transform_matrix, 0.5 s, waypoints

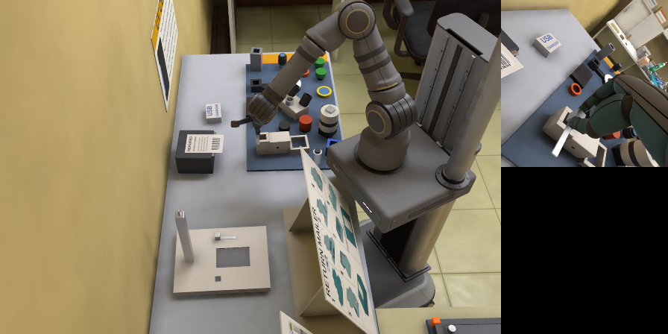R 315 -262 127, -1 0 -100, -42 -91 1, 2, tips 13 30 104, 13 51 105, 6 38 52. Base. Camera 792 702 1225, -27 -59 -76, -89 45 -3
matrix: 0.907 -0.421 -0.006 0.315 -0.421 -0.907 -0.005 -0.262 -0.003 0.007 -1.000 0.127; gripper: 0.002; thumb: 0.013 0.030 0.104; index: 0.013 0.051 0.105; middle: 0.006 0.038 0.052
base: 0.000 0.000 0.000

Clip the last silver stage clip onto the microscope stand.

matrix: 0.982 0.188 0.007 0.458 0.188 -0.982 -0.002 -0.152 0.007 0.003 -1.000 0.111; gripper: 0.000; thumb: 0.015 0.044 0.099; index: 0.015 0.038 0.100
